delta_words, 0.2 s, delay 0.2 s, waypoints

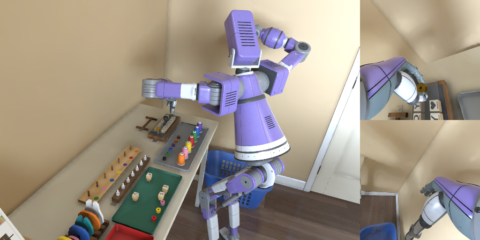R 421 502 1816, 0 100 0, -59 0 80, 96, tips 15 -12 123, 21 106 124, 4 106 125, -13 107 122. L 13 824 1597, 0 100 -1, 4 -1 -100, 19, tips 16 -29 124, 24 -64 125, 6 -64 125, -10 -40 62. Base. Camera 893, 4 48 87, 100 -8 0

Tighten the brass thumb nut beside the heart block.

R away 1 tipaway 0 L right 0 cw 28 close 15t500482495i498510497m500509496r500500497 B500500500
